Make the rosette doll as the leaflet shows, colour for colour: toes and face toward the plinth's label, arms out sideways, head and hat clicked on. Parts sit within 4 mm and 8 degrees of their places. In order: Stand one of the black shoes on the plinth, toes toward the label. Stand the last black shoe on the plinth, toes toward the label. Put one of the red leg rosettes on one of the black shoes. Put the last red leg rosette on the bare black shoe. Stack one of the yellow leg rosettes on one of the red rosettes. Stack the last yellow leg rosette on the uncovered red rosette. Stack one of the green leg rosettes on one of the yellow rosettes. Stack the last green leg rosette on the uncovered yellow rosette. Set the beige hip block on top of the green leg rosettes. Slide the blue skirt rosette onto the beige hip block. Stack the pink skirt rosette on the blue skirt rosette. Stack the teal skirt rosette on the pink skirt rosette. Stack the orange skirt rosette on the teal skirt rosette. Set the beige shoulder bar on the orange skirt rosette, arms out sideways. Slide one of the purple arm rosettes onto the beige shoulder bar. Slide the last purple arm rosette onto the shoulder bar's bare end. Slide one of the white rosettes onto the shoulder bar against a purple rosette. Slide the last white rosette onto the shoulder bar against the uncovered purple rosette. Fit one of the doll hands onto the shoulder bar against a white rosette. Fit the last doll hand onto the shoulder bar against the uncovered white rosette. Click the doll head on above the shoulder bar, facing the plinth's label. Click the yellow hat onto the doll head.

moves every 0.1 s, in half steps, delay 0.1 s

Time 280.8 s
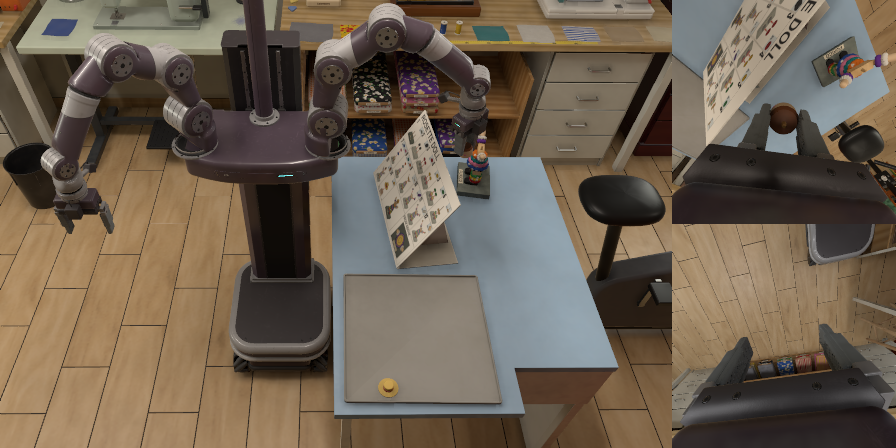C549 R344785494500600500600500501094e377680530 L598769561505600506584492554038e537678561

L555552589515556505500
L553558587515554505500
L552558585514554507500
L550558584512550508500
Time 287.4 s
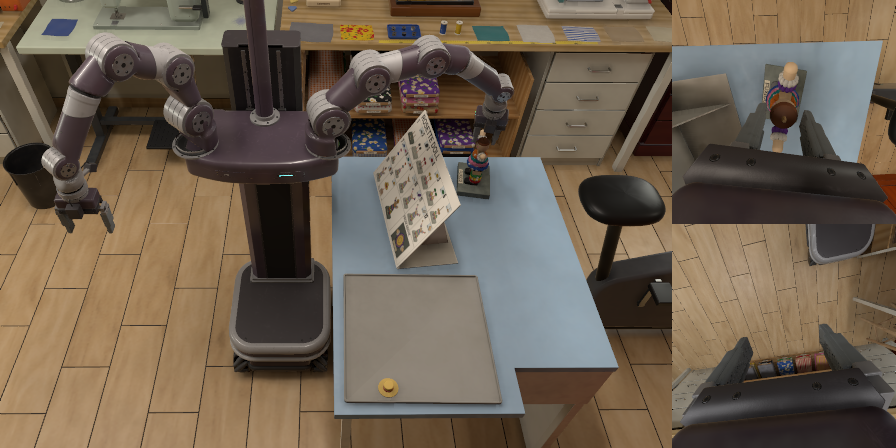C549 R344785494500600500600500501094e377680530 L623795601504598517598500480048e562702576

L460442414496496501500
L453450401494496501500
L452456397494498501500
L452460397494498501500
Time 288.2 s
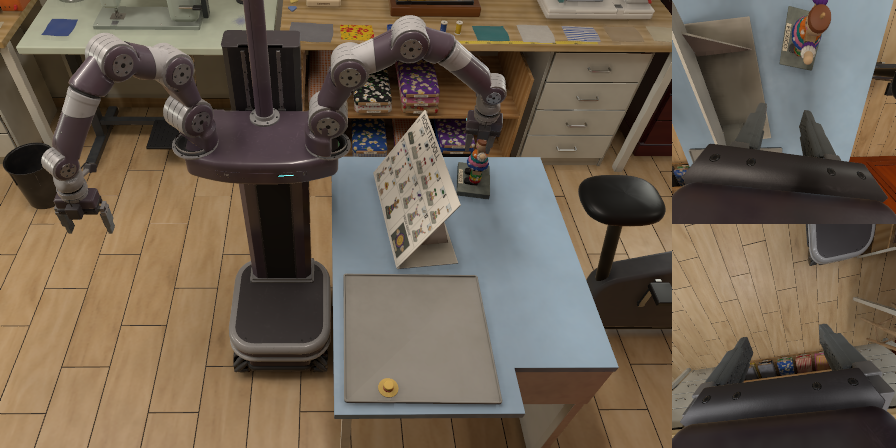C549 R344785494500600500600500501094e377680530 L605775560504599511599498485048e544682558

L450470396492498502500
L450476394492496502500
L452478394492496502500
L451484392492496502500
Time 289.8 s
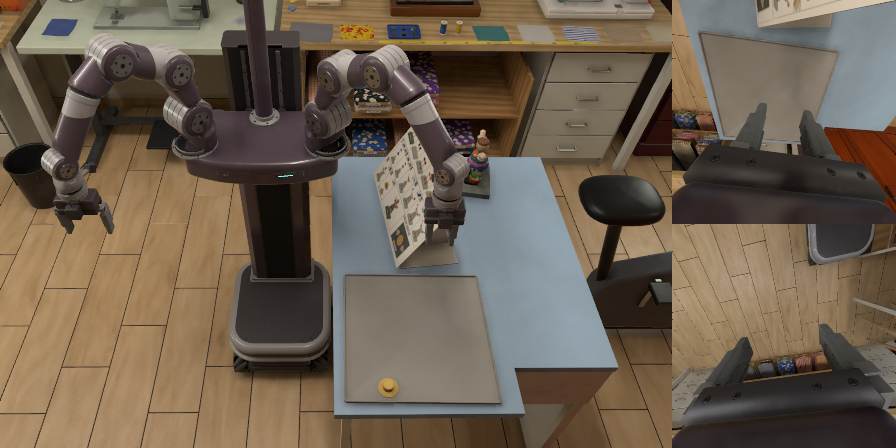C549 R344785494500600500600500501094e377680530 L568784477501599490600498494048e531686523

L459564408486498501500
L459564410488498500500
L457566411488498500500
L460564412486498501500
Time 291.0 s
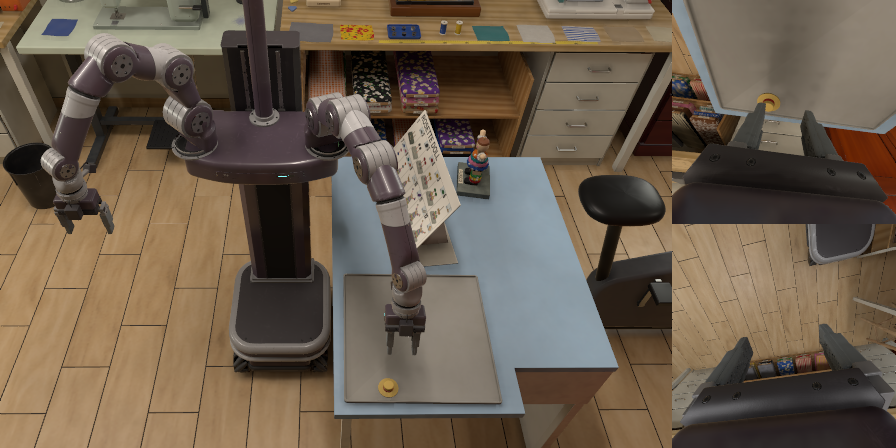C549 R344785494500600500600500501094e377680530 L543824421500595469600500498051e524729490

L471538441492500502500
L481522459
L488512474
L494504489
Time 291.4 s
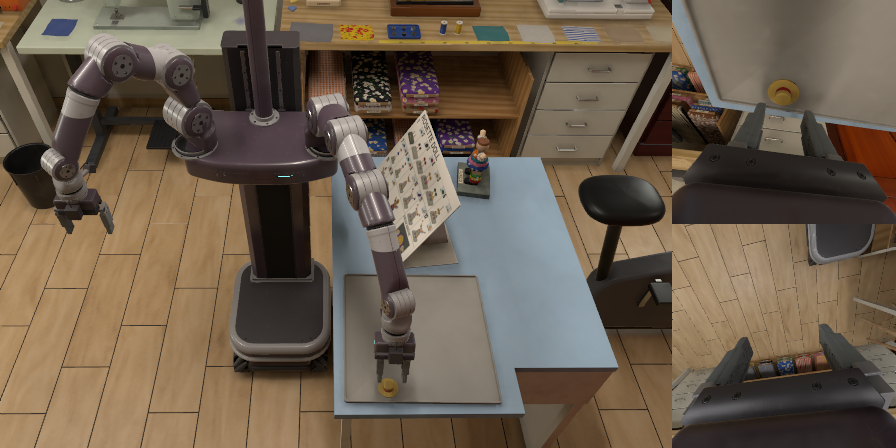C549 R344785494500600500600500501094e377680530 L538832410499594466600500498051e522742487

hold
hold
hold
hold
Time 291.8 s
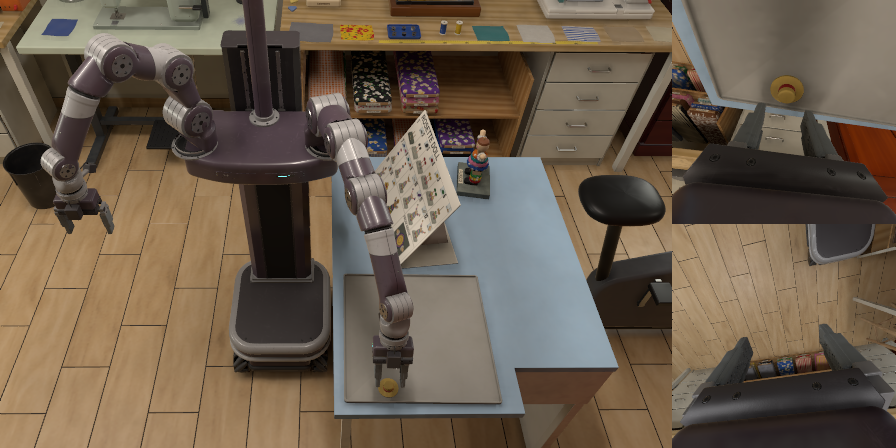C549 R344785494500600500600500501094e377680530 L538832409499594465600500498051e521742486

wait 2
L503498504
hold
L500498502
hold
L500500502498500500489
L500512502
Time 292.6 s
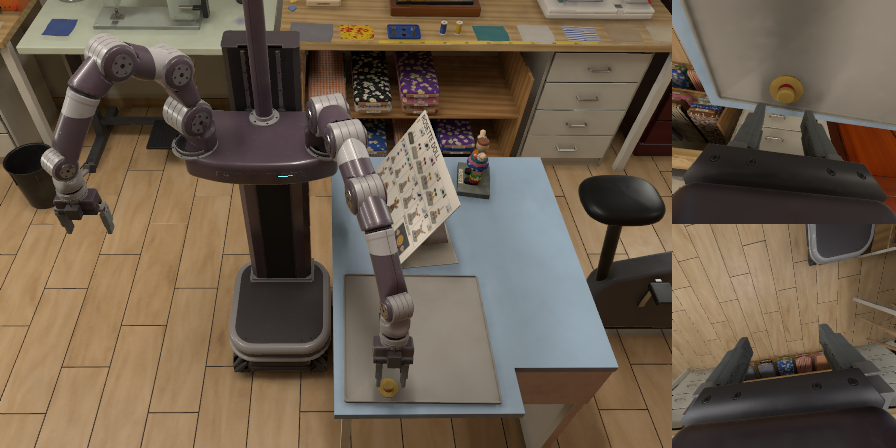C549 R344785494500600500600500501094e377680530 L538832409499594465600500498040e522742487

L501524504500498500500
L501534504
L500536502
L500526502
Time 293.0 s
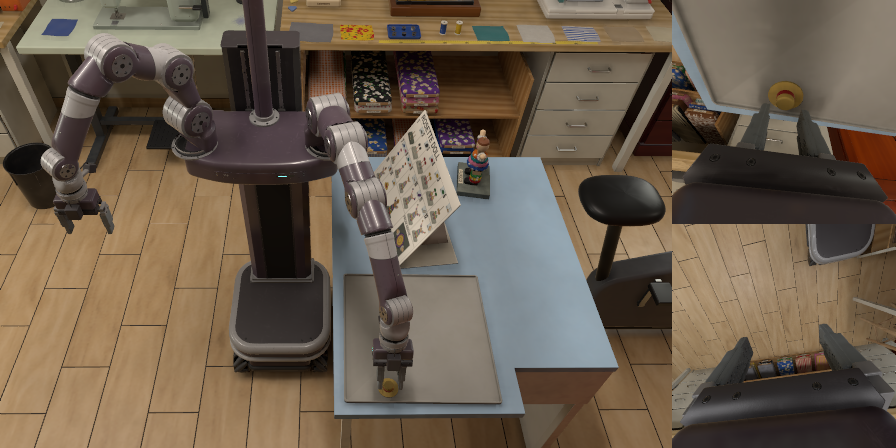C549 R344785494500600500600500501094e377680530 L538838410499594465600501499040e522749487

L498514502498500500497
hold
hold
L500498502
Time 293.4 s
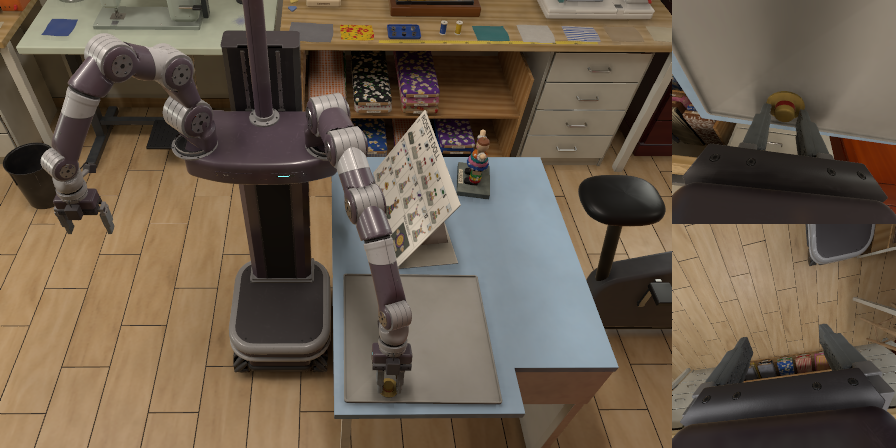C549 R344785494500600500600500501094e377680530 L538841409499594465600501499037e522751487

L500500502500500500478
L500498502
hold
hold
L500496502
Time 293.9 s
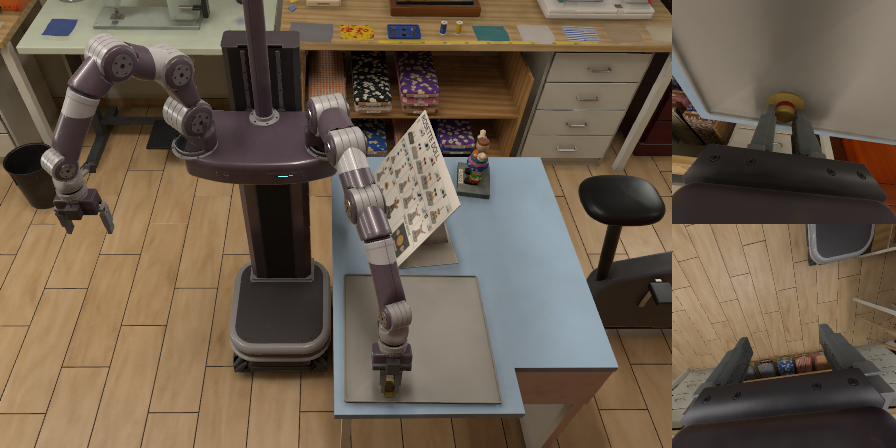C549 R344785494500600500600500501094e377680530 L538841409499594465600501499026e522751487

L500486502
L501470506
L508448521502498500500
L518430539
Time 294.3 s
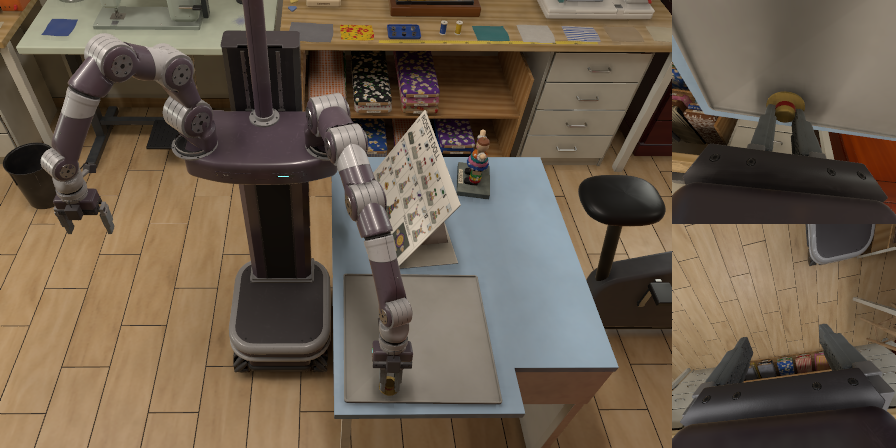C549 R344786493500600500600500501094e377680530 L539836411500594465600500500026e522744487

L527422562502496500500
L534424577504494501500
L536430585506492501500
L539434588506492501500
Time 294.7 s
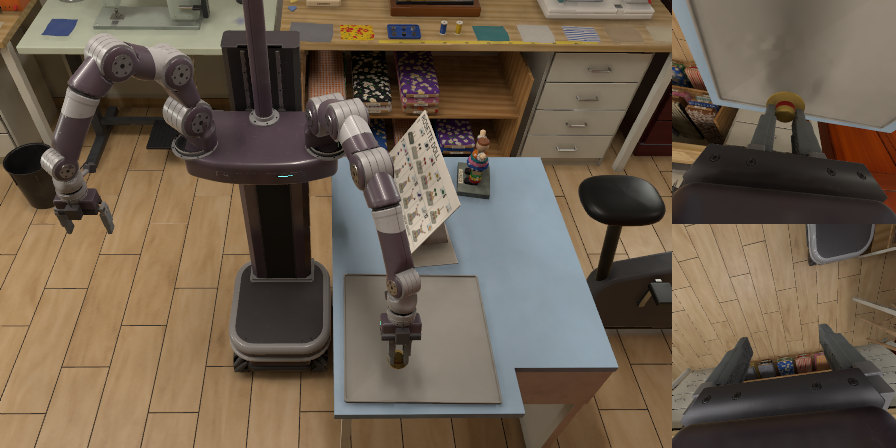C549 R344785494500600500600500501094e377680530 L545821425501594466600500504026e525721494

L541434590504492501500
L541434590505492503500
L540434588504492501500
L540436588506492501500
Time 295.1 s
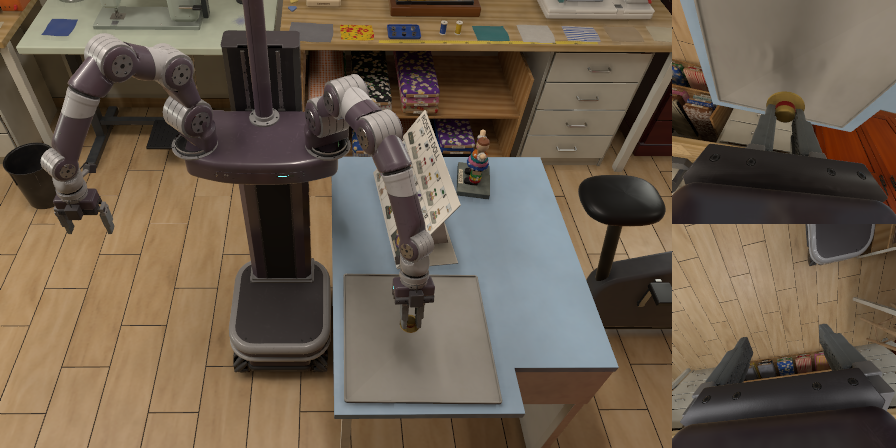C549 R344785494500600500600500501094e377680530 L553807442502594467600501509026e528704506

L541436590506492501500
L541436590504492501500
L541436590504492501500
L540434588504492501500
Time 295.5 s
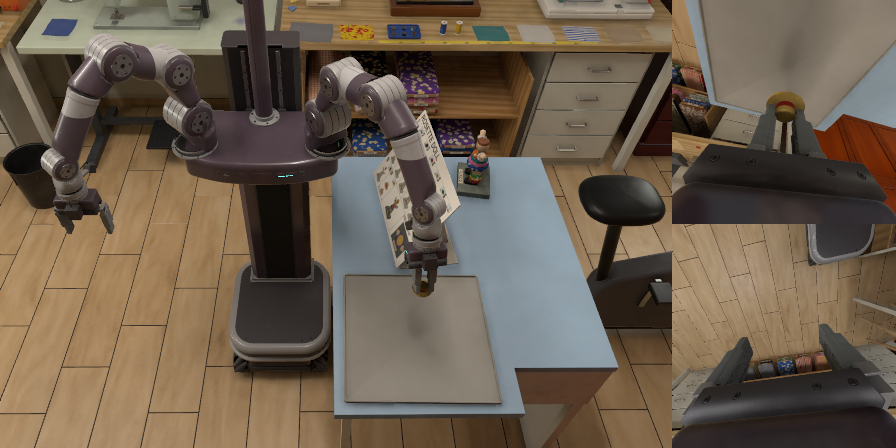C549 R344785494500600500600500501094e377680530 L561794460504595469599501515026e530691519

L540436588506492501500
L541434590506492499500
L541436590504492499500
L543436591504490501500
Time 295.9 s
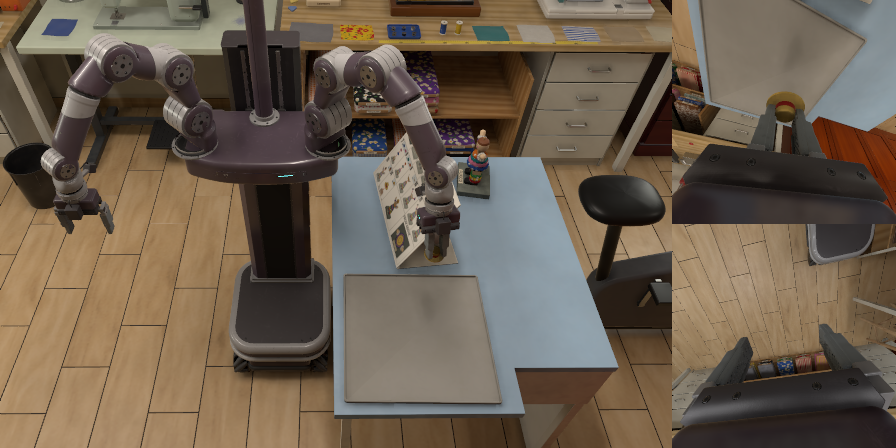C549 R344785494500600500600500501094e377680530 L569781478506596471598500520026e528682532

L543440591505488503500
L546444593504488501500
L548448594502486502500
L550454596503484504500
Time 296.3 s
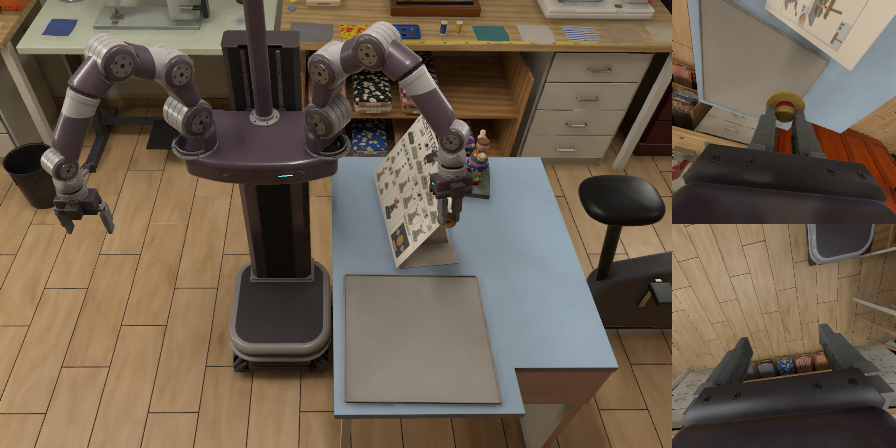C549 R344785494500600500600500501094e377680530 L578769497506596473596502529026e526676543

L553464599501480506500
L555474601501478506500
L555488601501476506500
L555500601499474504500
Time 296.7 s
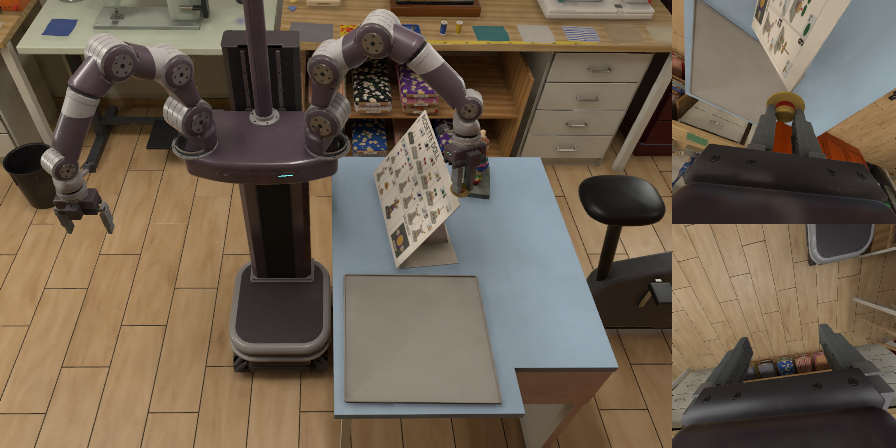C549 R344785494500600500600500501094e377680530 L589764517506596474590506543026e529674551

L552508604498474502500
L550512606500476500500
L546514607502480498500
L545516609501480496500
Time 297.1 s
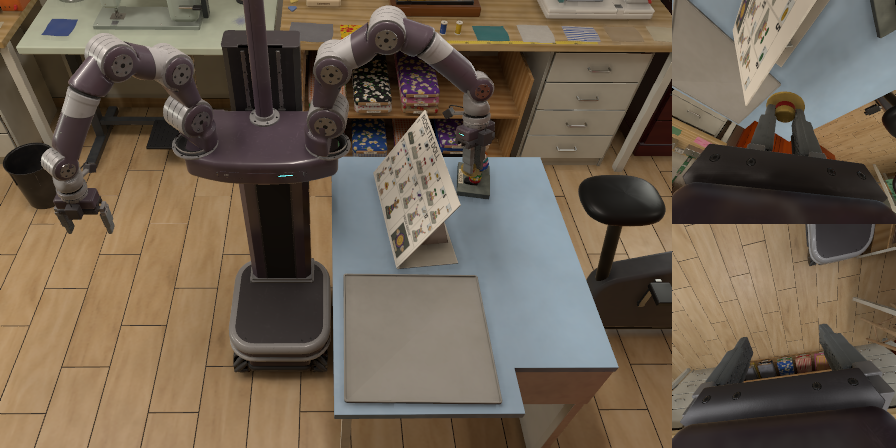C549 R344785494500600500600500501094e377680530 L599766538509596474582507557026e534676558

L543518610501482496500
L543520608501482494500
L543522608500482492500
L543522610500484492500
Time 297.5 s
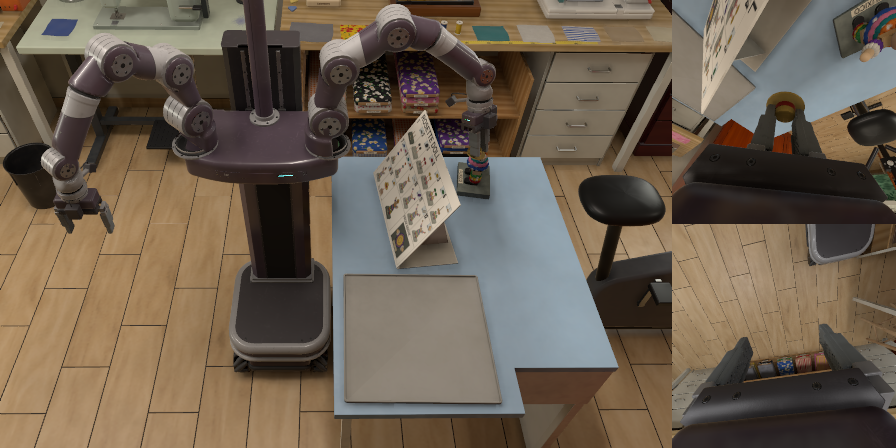C549 R344785494500600500600500501094e377680530 L608770560516595474575505566026e540680567

L541524610500484492500
L541526608500484492500
L539532600500486492500
L535538593501488494500
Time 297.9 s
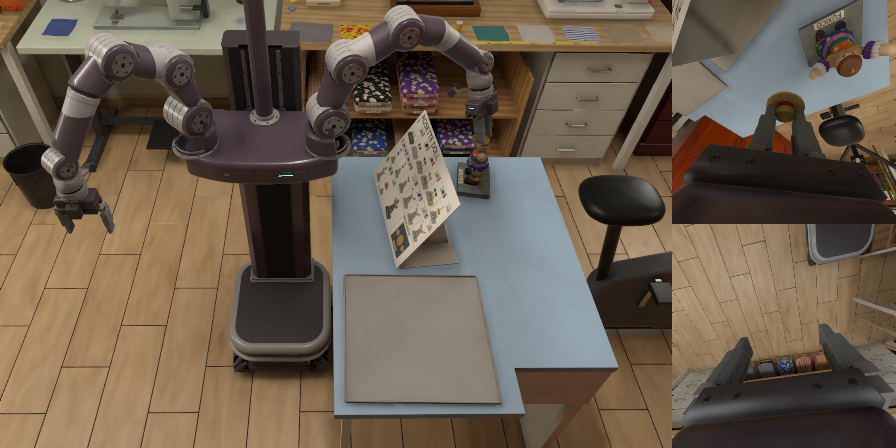C549 R344785494500600500600500501094e377680530 L616776581523594475568502573026e546687577

L528544576501490496500
L522544557501494496500
L513536534
L508524517502498498500
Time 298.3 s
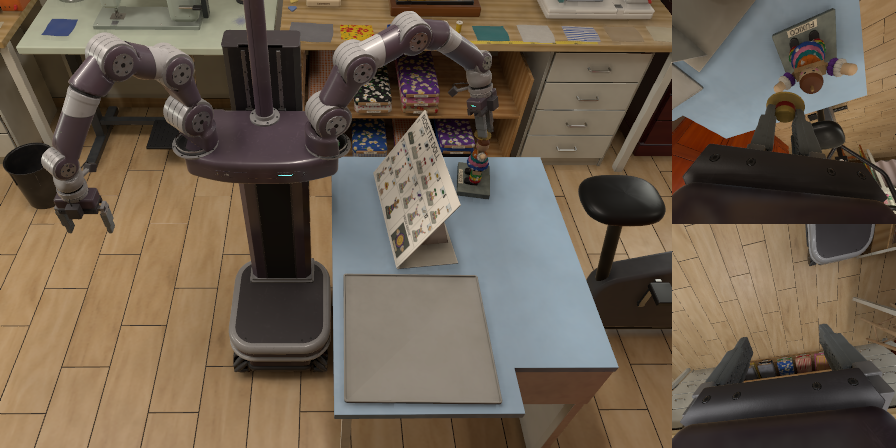C549 R344785494500600500600500501094e377680530 L621785594526594477565501576026e551694584

L502510508
L498502502
hold
hold
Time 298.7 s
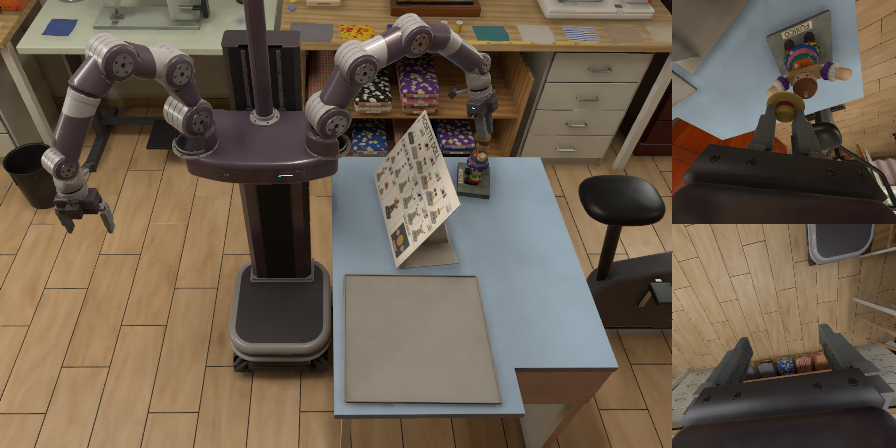C549 R344785494500600500600500501094e377680530 L621786594527594477564500577026e552695585

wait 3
L497498496
hold
hold
L500498500
hold
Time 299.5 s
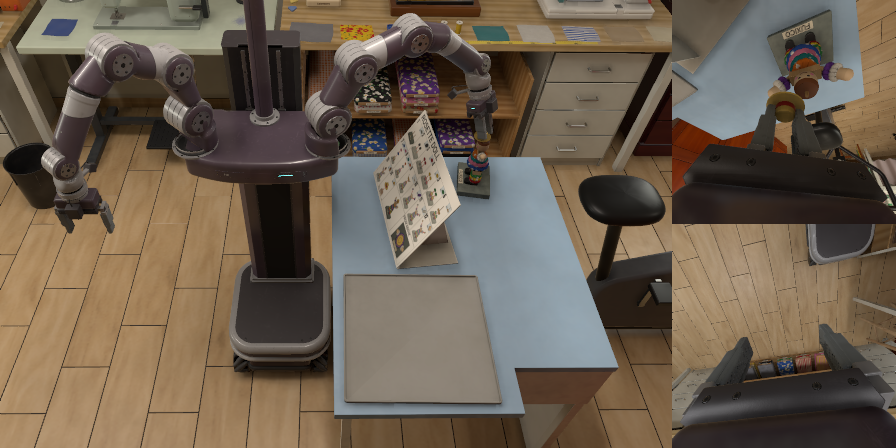C549 R344785494500600500600500501094e377680530 L621786594527594477564500577026e552695584

hold
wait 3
L504504507
L510510516
L515516525
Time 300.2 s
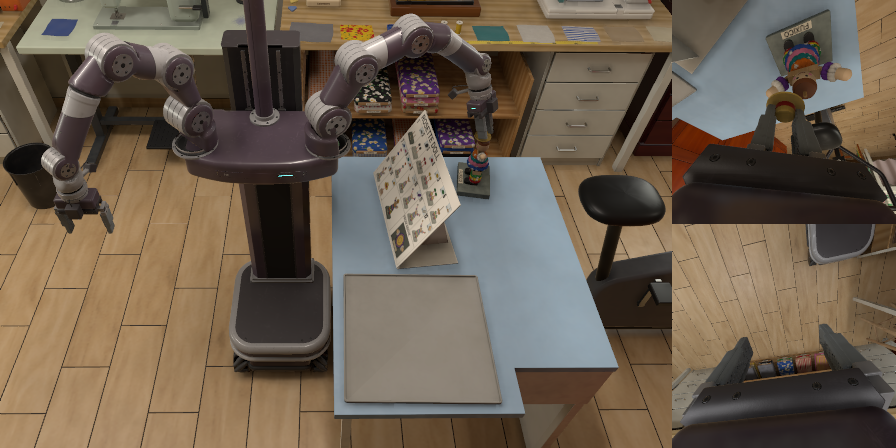C549 R344785494500600500600500501094e377680530 L623787596527594477564501577026e553697586

L518516529
L517512523500500498500
L509508514
L503508505
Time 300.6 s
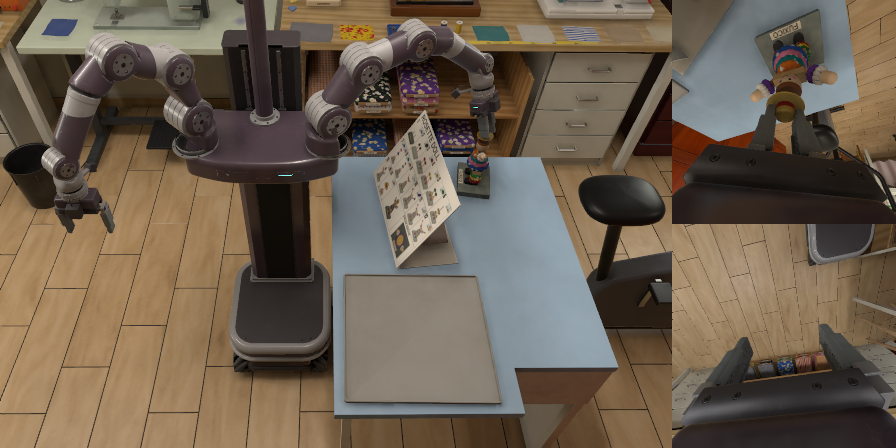C549 R344785494500600500600500501094e377680530 L626790600527593476564501577026e556702589

L500510500
L500512498
L498512498
L498512498
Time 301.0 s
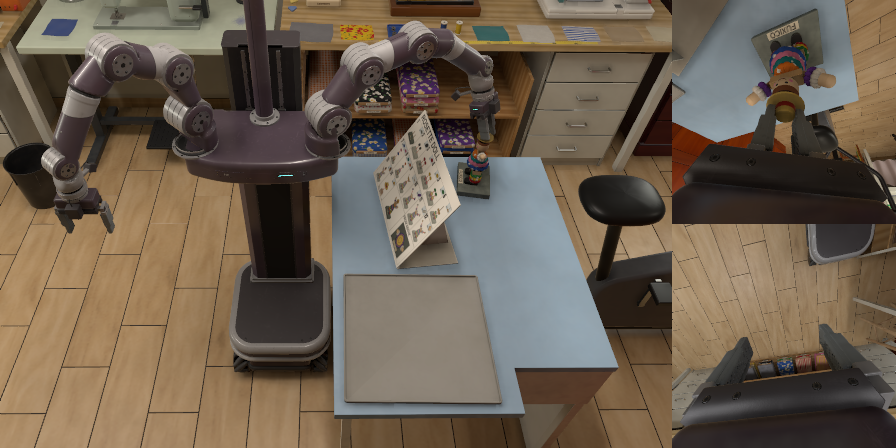C549 R344785494500600500600500501094e377680530 L626793601527593477564500577026e556703589

L498510500
L498508500
L498506500
L500508498
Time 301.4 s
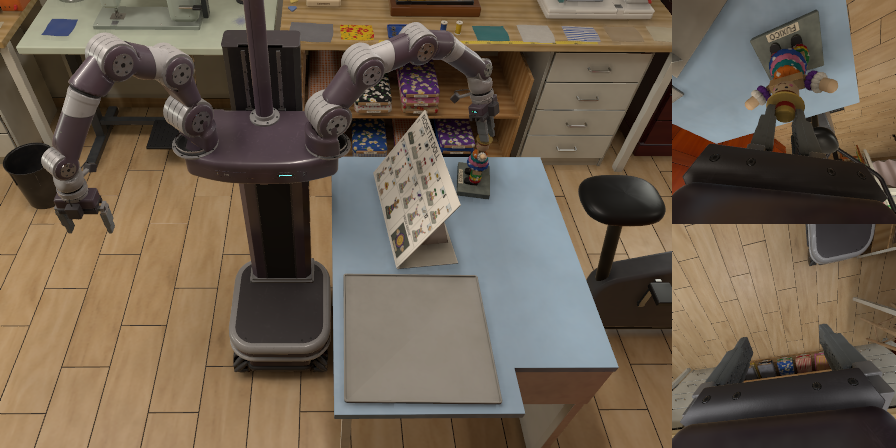C549 R344785494500600500600500501094e377680530 L625794601527593477564500577026e557704589

L500510500
L500512500
L500514500
hold
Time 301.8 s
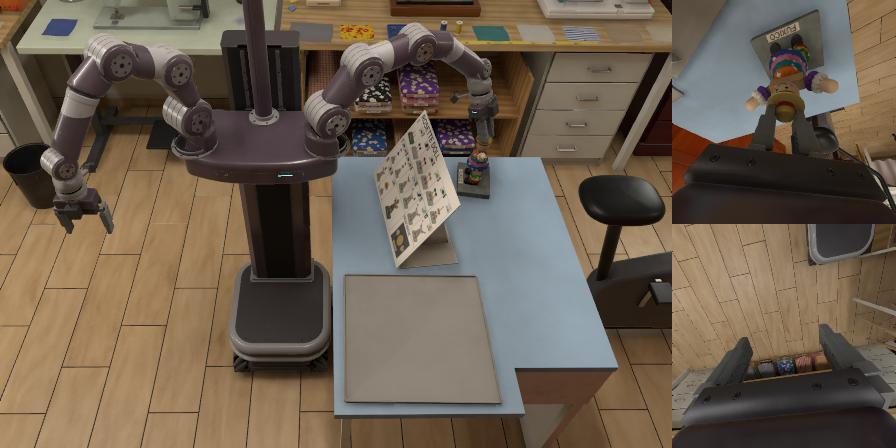C549 R344786494500600500600500501094e377680530 L625794601528593477564500577026e557705590

hold
L500508498
L500504498
L500498498
